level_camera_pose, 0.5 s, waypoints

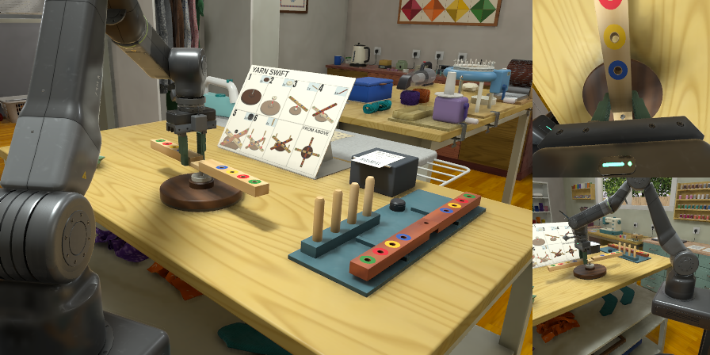R -173 332 1062, 0 100 -1, 78 1 63, 35. Base. Camera 1399, 1 33 94, 100 -2 0
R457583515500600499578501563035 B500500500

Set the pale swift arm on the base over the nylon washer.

R457583515500600499577500564025
